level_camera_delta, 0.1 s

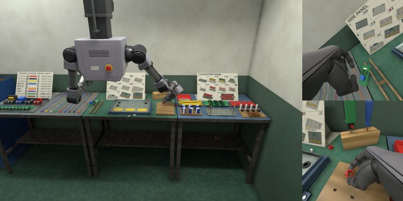R 119 779 1746, -61 79 -8, 2 12 99, 7, tips 13 31 124, 22 61 125, 5 44 65, -12 41 57, -27 38 53. L -589 592 1728, 0 100 0, -6 0 -100, 9, tips 15 -30 108, 22 -63 110, 5 -44 74, -11 -40 66, -27 -38 59. Base. Camera 1599, 0 40 92, 100 1 0

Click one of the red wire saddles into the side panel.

R500483500500500500493t504519494i498483493m500500498r500500500l500500499 L500500500500500500499t500500500i500501500m500500500r500500500l500501500 B500500500
